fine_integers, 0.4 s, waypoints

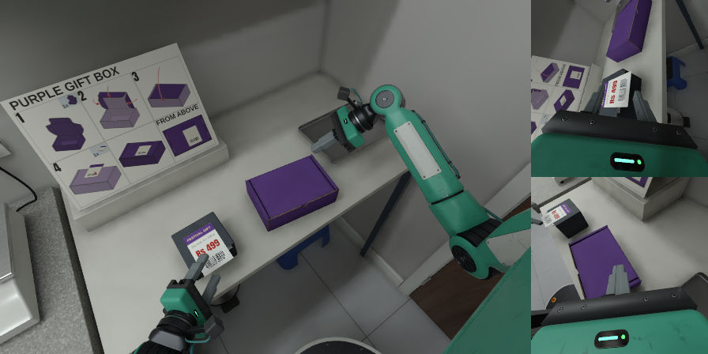R 566 -289 1039, 41 65 -65, 85 -53 0, 0. L 476 115 998, 57 -74 -36, -51 2 -86, 53. Base. Camera 207 135 1616, 50 -35 -79, -61 -79 -4
56633,-28913,103872,-22168,-12192,-10256,0,47607,11531,99840,-12546,21331,-16869,5322,0,0,0

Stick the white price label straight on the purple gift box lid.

56667,-28912,103845,-22160,-12190,-10262,26,48258,10620,99415,-12552,21325,-16865,5322,4,2,1
